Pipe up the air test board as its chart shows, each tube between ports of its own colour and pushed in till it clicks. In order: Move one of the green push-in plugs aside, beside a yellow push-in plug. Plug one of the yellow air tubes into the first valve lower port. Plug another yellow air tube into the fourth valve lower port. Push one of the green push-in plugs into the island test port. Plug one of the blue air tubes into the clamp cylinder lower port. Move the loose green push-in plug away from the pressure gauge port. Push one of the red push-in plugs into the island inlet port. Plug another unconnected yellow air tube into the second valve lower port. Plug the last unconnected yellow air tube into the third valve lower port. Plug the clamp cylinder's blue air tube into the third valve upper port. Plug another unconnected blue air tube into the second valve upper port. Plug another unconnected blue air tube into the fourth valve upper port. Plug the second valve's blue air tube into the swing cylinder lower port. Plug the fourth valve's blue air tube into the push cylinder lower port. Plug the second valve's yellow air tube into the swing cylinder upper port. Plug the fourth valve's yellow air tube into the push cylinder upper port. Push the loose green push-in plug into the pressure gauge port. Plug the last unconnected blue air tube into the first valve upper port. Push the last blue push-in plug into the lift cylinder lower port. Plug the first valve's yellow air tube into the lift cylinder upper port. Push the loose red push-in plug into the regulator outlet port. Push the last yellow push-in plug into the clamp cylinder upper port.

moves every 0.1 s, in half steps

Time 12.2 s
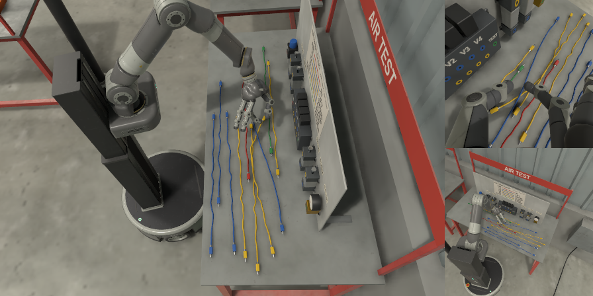C560 R516802466527579445416491446020t500477676i530625657m500521678r470625657e442666481

R518534484496544492500
R518534484498546492500
R518534484498546492500
R516534484496544490500e544558507
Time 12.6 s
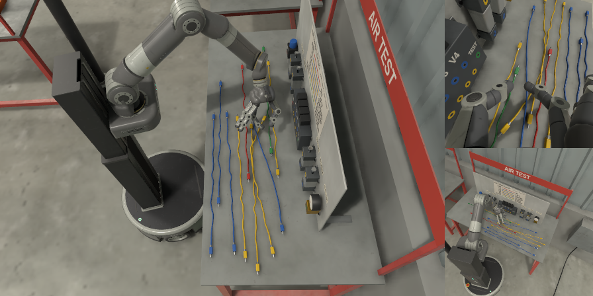C560 R520810462510577437402496479020t500477676i530625657m500521678r470625657e452678486

R516536484496542490500e542558499
R518542478498534494500
R520548476498522496500
R518546480498512498500
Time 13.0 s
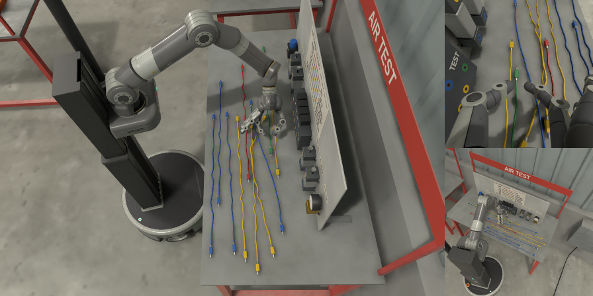C560 R524820458498575434400500502020t500477676i530625657m500521678r470625657e461692486

R514534484500506500500
R506518490
hold
hold
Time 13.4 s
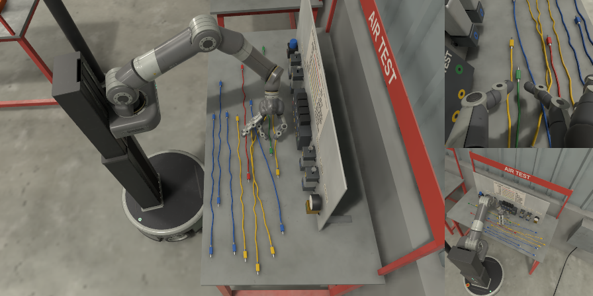C560 R525823456497575434400500504020t500477676i530625657m500521678r470625657e464697485

hold
R500508486500498500500m500499500
R498518472500496500500t500506498i500498502m500490497r500498502
R496528466t500502500i500501500m500498500r500501500
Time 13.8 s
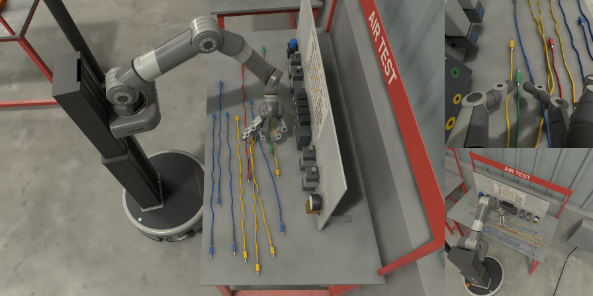C560 R525826452498575434400500503013t500479675i530624657m500516677r470624657e465697484

R494532468500498500500t500508497i500497503m500489496r500497503
R496530474500498500500t500500501i500500499m500503502r500500499
R496522484500496500500
R492512492i500503497m500506502r500503497
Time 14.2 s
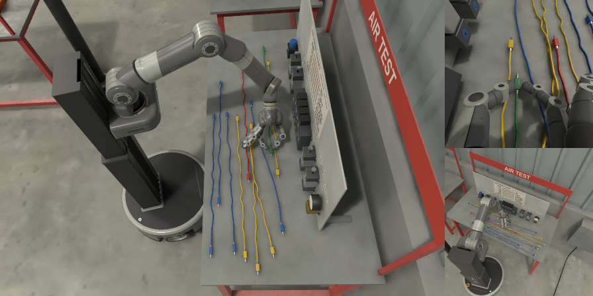C560 R524832447499575434400499501013t500481675i530620661m500517678r470620661e466700482

R486504498
R484500502m500501500
R486500500
R494506500i500504496r500504496
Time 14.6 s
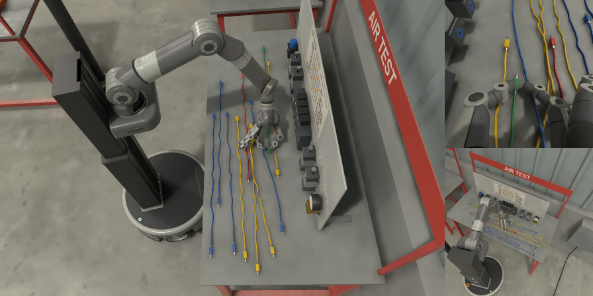C560 R521832447500575434400500500015t500480676i530622659m500518678r470622659e466699483

R500512500
R500514500
R498516500t500499500
hold
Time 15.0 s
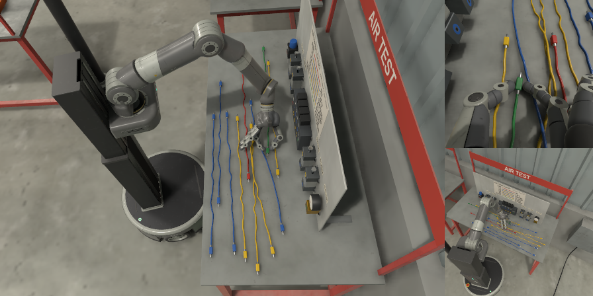C560 R521834447499575434400500500015t500480676i530622660m500518678r470622659e466701483

Rr500505496
hold
Rr500505495
Rr500499500
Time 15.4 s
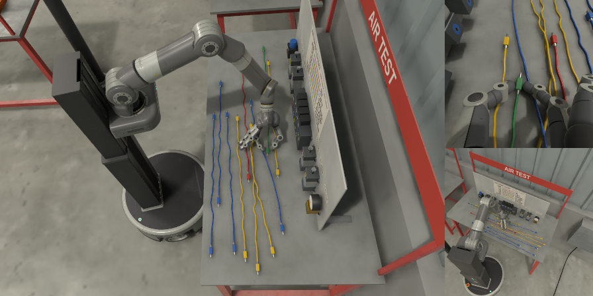C560 R521834447500575434400500500015t500480675i530622660m500518678r470627655e466701483

Rt500503501i500503497m500496500r500498502
Rt500504500m500495500
Rt500505500m500495500
Rt500501499m500498499
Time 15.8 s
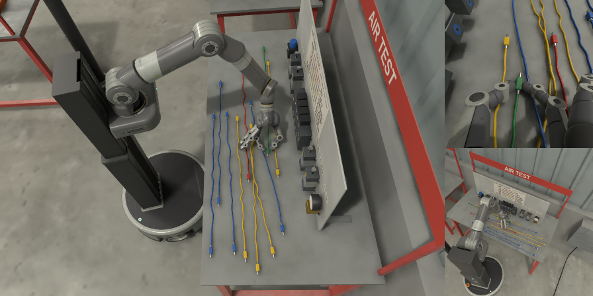C560 R521834447500575434400500500012t500481676i530621660m500516679r470625657e466701483

Rt500513495i500502499m500481492r500496503
Rt500524489i500498501m500465481r500493506
Rt500532483i500494505m500455471r500493506
Ri500492506r500493506
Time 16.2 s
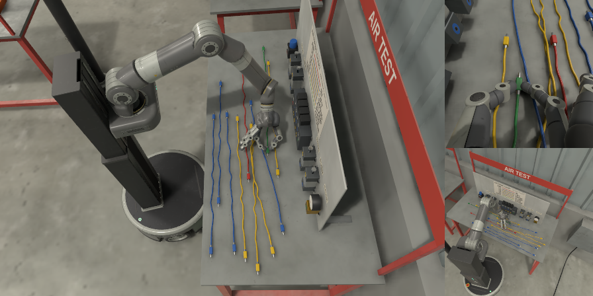C560 R521834447499575434400499500007t500483675i530619662m500514677r470623658e466701483

Rt500530484i500492506r500492506
Ri500492506
Ri500492505r500492506
Ri500508494r500505495
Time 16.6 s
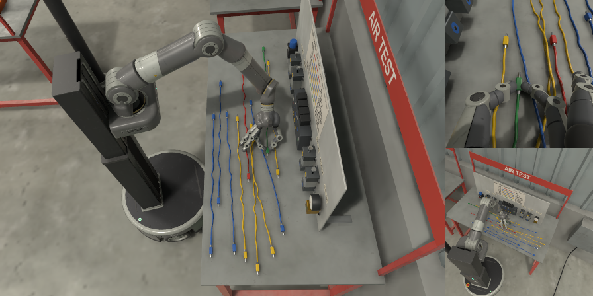C560 R521834447498575434400498501006t500484675i530608670m500514677r470621659e467701483

Ri500512490r500509492
Ri500514489r500508493
R500504498500500498500i500510491r500502498
Rr500497502
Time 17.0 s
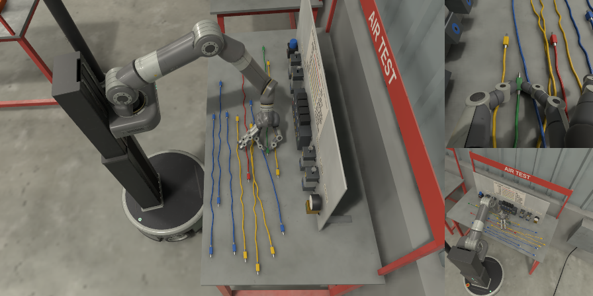C560 R521834447499575434400500501006t500484675i530624657m500514677r470628653e466701483

Rr500497503
hold
hold
hold
hold
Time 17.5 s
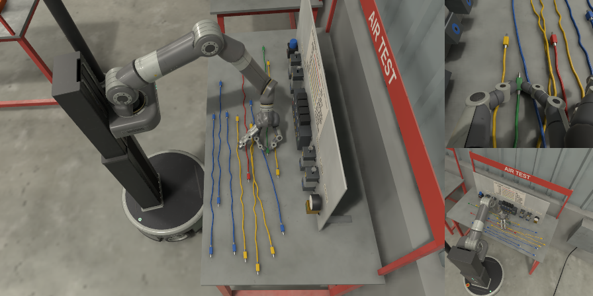C560 R521834447500575434400500501006t500484675i530626655m500514677r470627655e466701483

R500486494
R502468486
R504464462
R503472436
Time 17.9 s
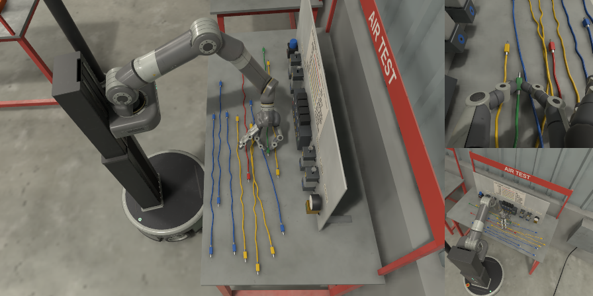C560 R521829443500575434400500500006t500484675i530626655m500514677r470626655e465697481

R505484414500500502500
R507494402500498502500
R507498398500498502500
R505498398
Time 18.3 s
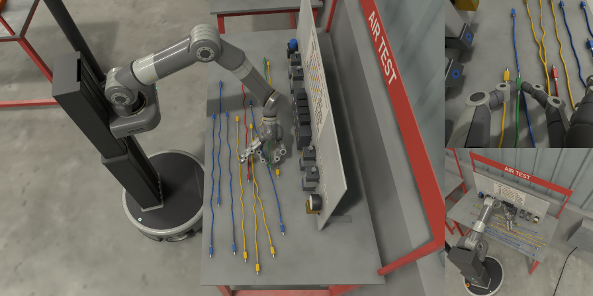C560 R522827422499575434400498500006t500484675i530626655m500514677r470626655e465695470

R507498398500498500500
R507498398500498500500
R507498398500498502500
R505500396
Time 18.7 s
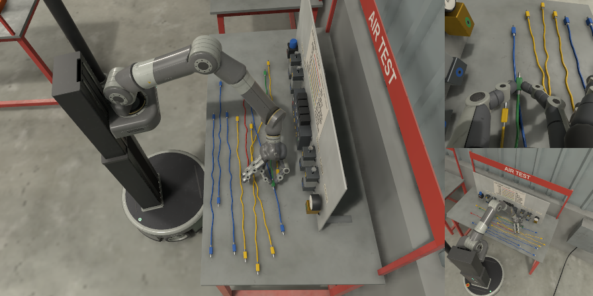C560 R524827399498575434400497499006t500484675i530626655m500514677r470626655e466697457

R505500396500498500500
R505498398500498500500
R507496398500498500500
R507498398500498502500
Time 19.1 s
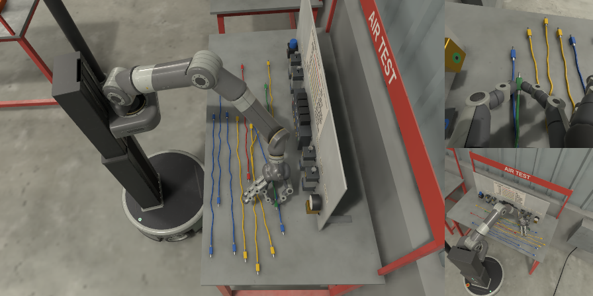C560 R525826376498575434400496498006t500484675i530626655m500514677r470626655e465700444

R507498398500496500500
R507498398500494500500
R507498398500492500500
R505500398500492498500
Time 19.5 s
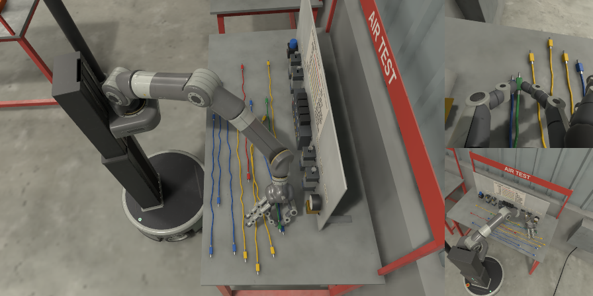C560 R527826353499576434400494494006t500484675i530626655m500514677r470626655e462706430

R505500398500490498500
R507498398500488498500
R507498400500488498500
R505502402498488498500
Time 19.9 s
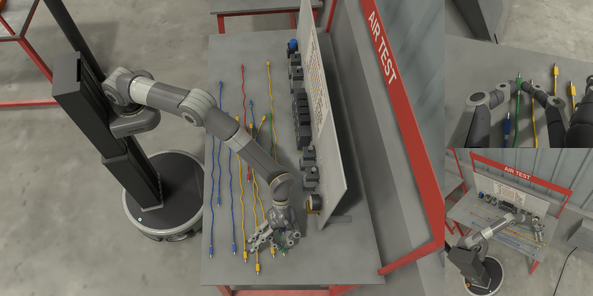C560 R528826330504576435401494487006t500484675i530626655m500514677r470626655e457714416

R507510414498488496500
R507520432500490494500
R502530460502494492500
R502534484500496490500
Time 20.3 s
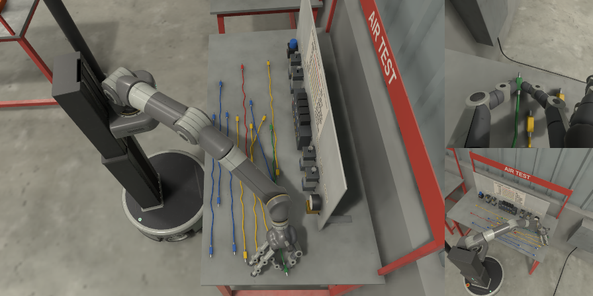C560 R528830314510576436402497480006t500484675i530626655m500514677r470626655e453724406

R502520498
R502506504
hold
hold
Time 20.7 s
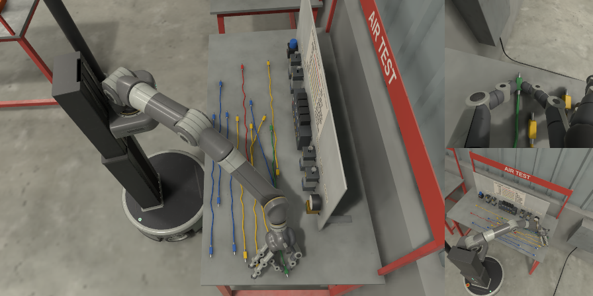C560 R529833314513575435402500479006t500484675i530626655m500514677r470626655e453725406

Rt500523489m500465480
R500498500t500508497m500487495
Rt500499500m500501500
R500496500t500498500m500502500
Rt500497500m500502500
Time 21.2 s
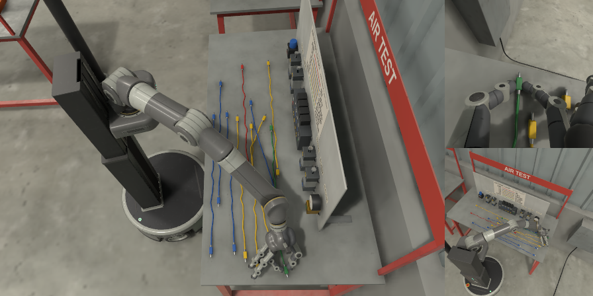C560 R529833314513575435402500479011t500482675i530626655m500517678r470626655e453725406

R500496500t500496500m500502500
R498494500m500502499
R500490502t500498500i500499501m500503500
R500478508500502500500t500499500r500499501
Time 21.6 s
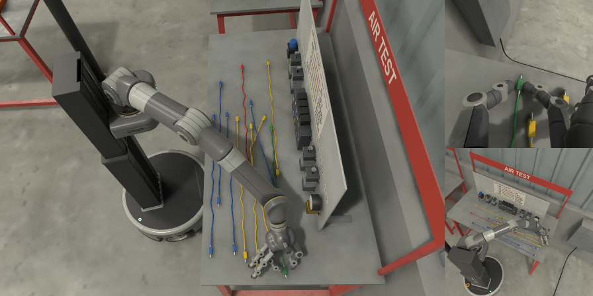C560 R529831314513575435402500479017t500478675i530626655m500519678r470626655e453724406

R500464516t500499500
R502454538500504500500i500499501m500501500
R501454562502506500500m500501500r500499501
R501462584502506500500t500499500
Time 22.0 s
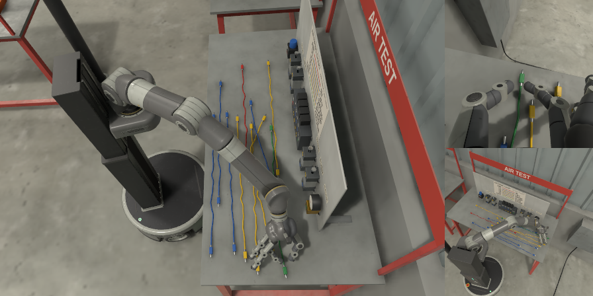C560 R529822322512575435402501482019t500478675i530625656m500520678r470625656e454712411

R501470596500506502500
R501478602500508502500
R503484606500508502500
R501490606500506502500
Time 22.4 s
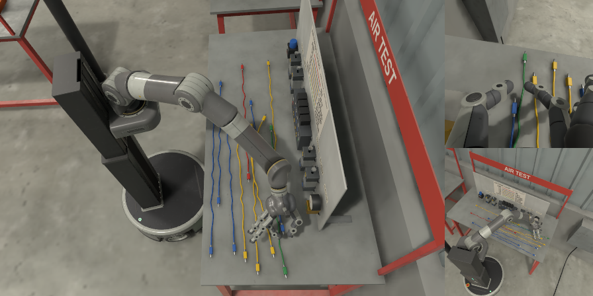C560 R529817344509575435401501487020t500477675i530625657m500521678r470625657e457700425

R503494608500506502500
R501498608500508502500
R501500606500508502500
R501502606502508502500
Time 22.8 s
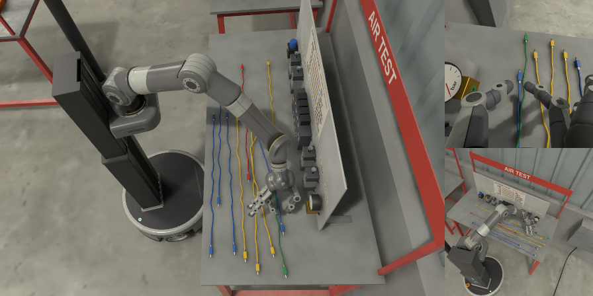C560 R529816368506575434400500491020t500477675i530625657m500521678r470625657e460694439

R503502606502506502500
R503502606500506502500
R501502608500508500500
R501504608500508500500
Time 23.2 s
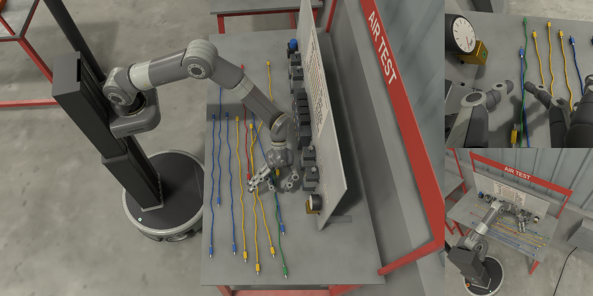C560 R530816392503575434400501496020t500477675i530625657m500521678r470625657e462692452

R501506604500506502500
R503508604500506502500
R503510602500508502500
R501514592500508500500
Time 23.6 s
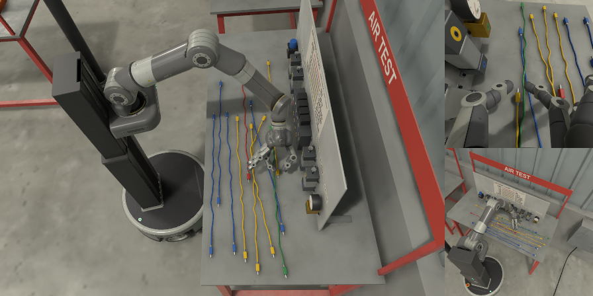C560 R530818415499575434400500501020t500477675i530625657m500521678r470625657e464693464

R501520576500506500500
R499526550
R502528528500502502500
R500518512
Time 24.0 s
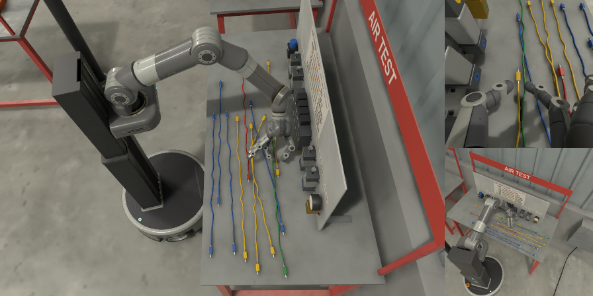C560 R530823427497575434400500505020t500477675i530625657m500521678r470625657e467698470

hold
hold
R498508486t500502500m500498500
R496520472500496500500t500506498i500498502m500490496r500499501
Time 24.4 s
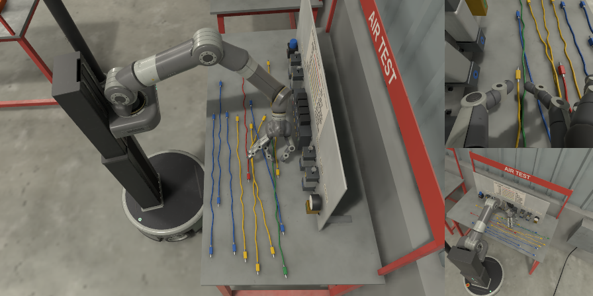C560 R530824427497575434400500505020t500477675i530625657m500520678r470625657e467699470

R496528464t500502500i500500501m500498500r500500499
R496530466500496498500t500507498i500497502m500489496r500498501
R496526476500496498500t500499501i500500499m500503502r500501499
R496518486502496500500t500505499i500499501m500492498r500502499
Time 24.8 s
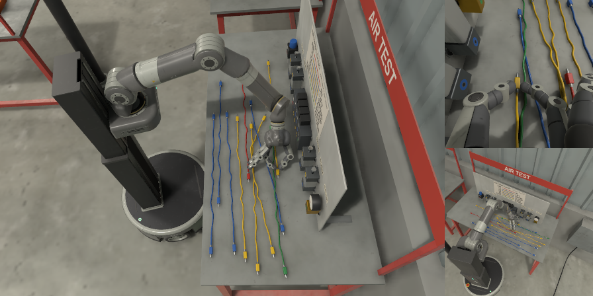C560 R530831420499575434400500502007t500482674i530620661m500512676r470620661e468702467

R492510492t500497501i500505496m500506502r500505496
R488504496500498500500
R488500500
R490502502t500498501m500503501r500501499
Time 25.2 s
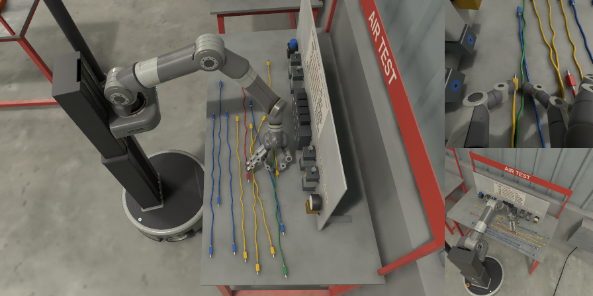C560 R528832419500575434400500500014t500480675i530623659m500517677r470624658e468701467

R494508500
R498512500t500499501
R498516500
R498518500
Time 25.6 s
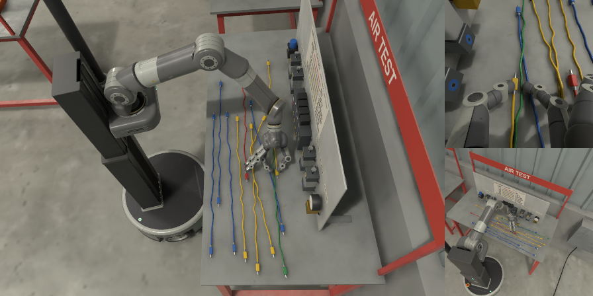C560 R527833419500575434400500500015t500480675i530623659m500518678r470625657e468702467

R498520500
Rt500498502
hold
hold
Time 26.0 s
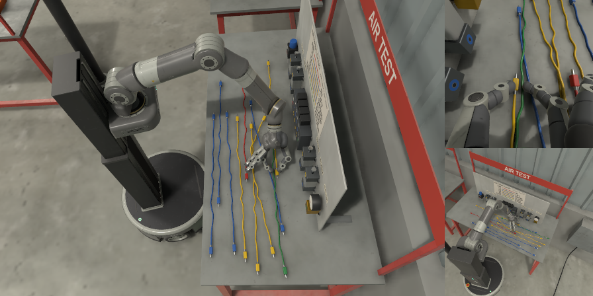C560 R528833419501575434400501500013t500481675i530623659m500518678r470625656e468702467

R494516500t500487502m500509500r500499501
R494514500t500485502
Rt500484502m500507500
Rt500487502r500499501
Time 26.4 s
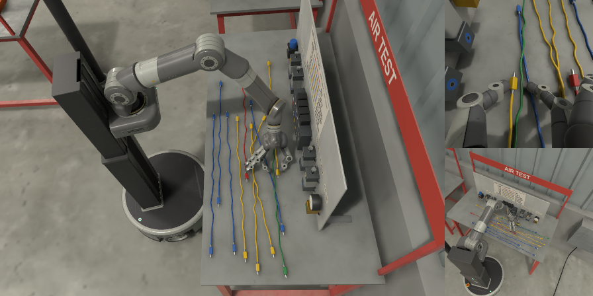C560 R527834419500575434400500500035t500468677i530623659m500526678r470626656e468702467

Rt500495500
Rt500503499r500497502
Rt500506499
R500504500r500497502
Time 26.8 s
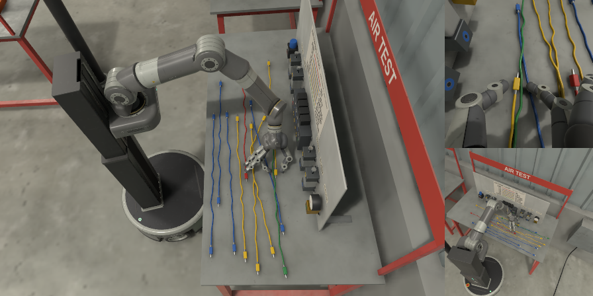C560 R527834419499576434400498500034t500468676i530623659m500525677r470626656e469703467

R500492500m500502501
R500484500t500502500r500497503
R500486500
R500492500r500501500
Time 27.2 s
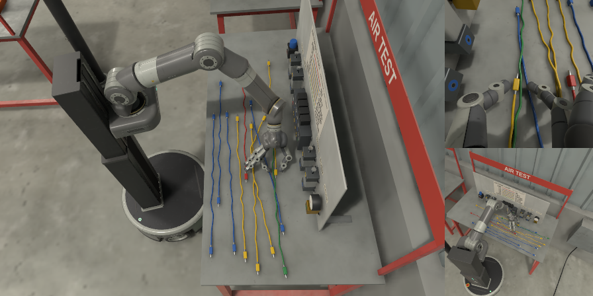C560 R527831419500576434400499500033t500471676i530623659m500527678r470623658e468701467

hold
hold
hold
Rt500506500m500494500
hold
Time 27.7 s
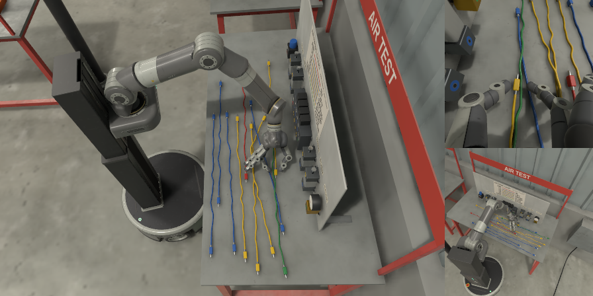C560 R527831419500575434400500500028t500473676i530623659m500524678r470625657e468700467

Rt500506500m500494500
Rt500504499i500501499m500494498
Rt500512496i500498501m500482493r500497503
Rt500501500i500502498m500499500r500500499
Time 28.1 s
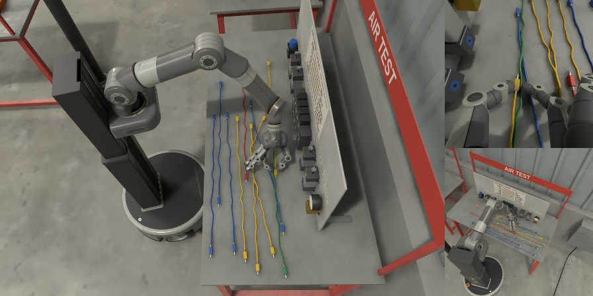C560 R527831419500575434400500500006t500482674i530620661m500512675r470623658e468700467

Ri500504496r500501499
R500502500i500505496r500502498
R500504500i500505496m500504501
R500506500
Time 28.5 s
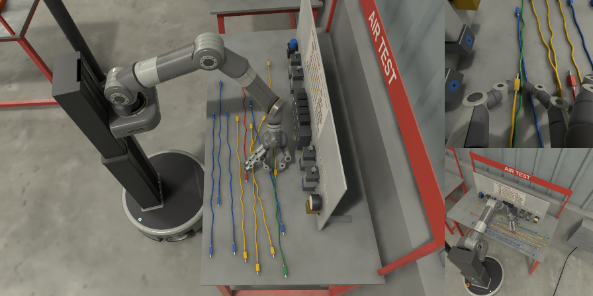C560 R527832419500575434400500500017t500479676i530623658m500519678r470625657e468701467

R500508500i500501499
R500510500i500501499
R500512500i500502498
R500514500
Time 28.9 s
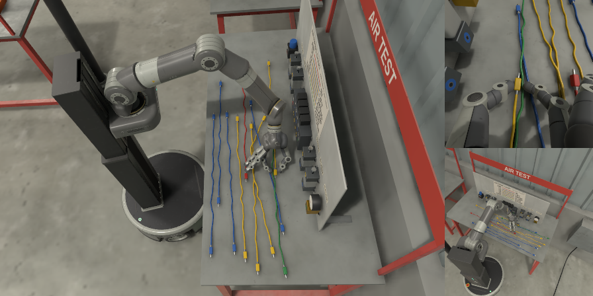C560 R527834419499575434400499500018t500478676i530623659m500520678r470626656e468702467

R498512500
hold
Rr500498502
R498508500
Rr500497503
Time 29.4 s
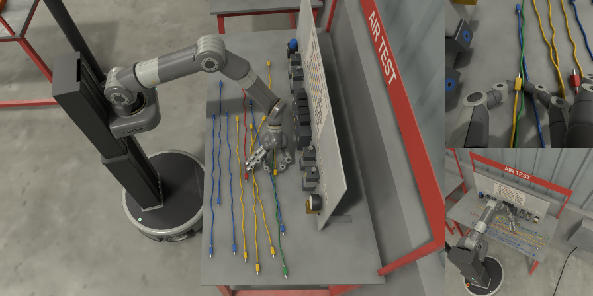C560 R527834419499576434400498500018t500478676i530623659m500519678r470626655e469703467

Rt500505500i500502498m500496500r500498502
hold
Rt500505500m500496500
Rt500501500m500495500
Rt500499500m500495500
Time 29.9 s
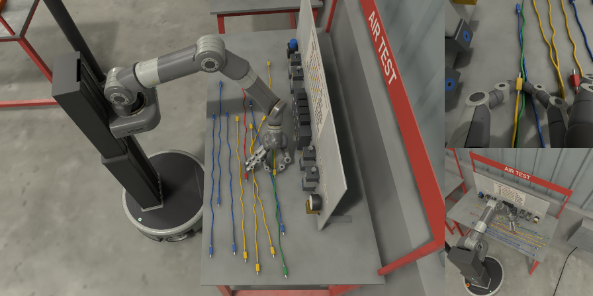C560 R527834419499575434400498500012t500481676i530622659m500517678r470626656e469703467

Rm500494500r500499501
Rt500506498i500502498m500491497r500498501
Rt500519492i500499501m500474487r500495504
Rt500529486i500495504m500459475r500493506
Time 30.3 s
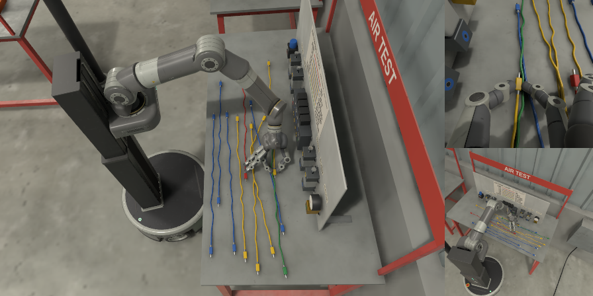C560 R527834419498575434400498500008t500483675i530621660m500515678r470626655e469703467

Rt500531484i500492506m500455471
Ri500491507
Ri500492506r500493506
Ri500492505
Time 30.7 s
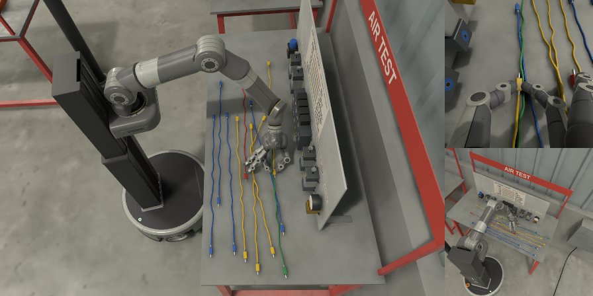C560 R527834419498575434400498500006t500485675i530613666m500515678r470625656e469703466

Ri500495503
Ri500496503r500493506
Ri500514489r500501499
Ri500513490
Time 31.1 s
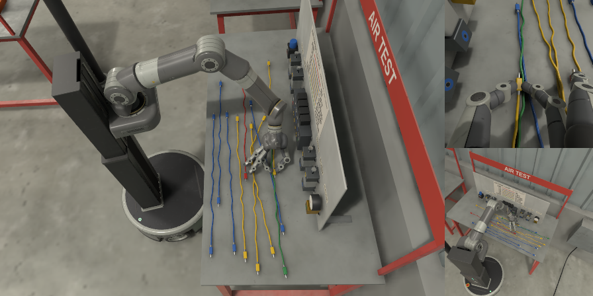C560 R527834419498576434400498500006t500485675i530611668m500515678r470626656e469703466

Ri500507495
Ri500507495
Ri500507495
Ri500507494
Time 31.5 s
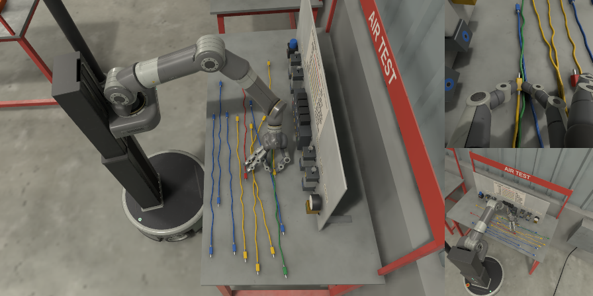C560 R527834419499575434400498500006t500485675i530619662m500515678r470627655e469703467

Ri500507493
hold
hold
hold
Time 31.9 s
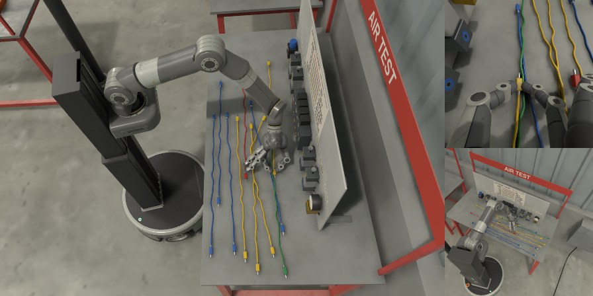C560 R527834419499575434400498500006t500485675i530621660m500515678r470627655e469703467

R500490508
R500472518500500498500
R499466544500500502500
R499472570500500506500
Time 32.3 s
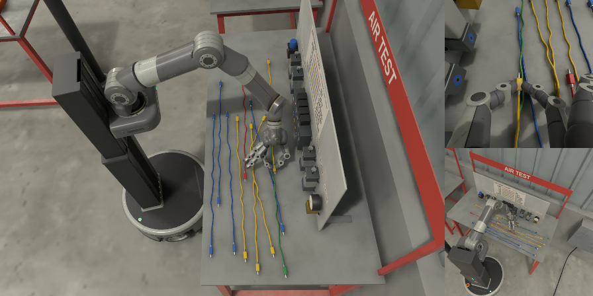C560 R527829424499576435400498500006t500485675i530621660m500515678r470627655e467699469

R501486592498500506500
R501498602498502508500
R499502608500502508500
R499500606e502518540
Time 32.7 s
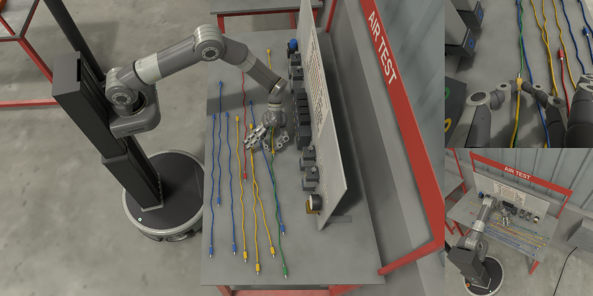C560 R527828446494575434400493501006t500485675i530621660m500515678r470626655e467701479

R499498606500498502500e502516532
R497492604500496502500e502514524
R497474594500488502500e494492518
R497458580500480500500e482468520
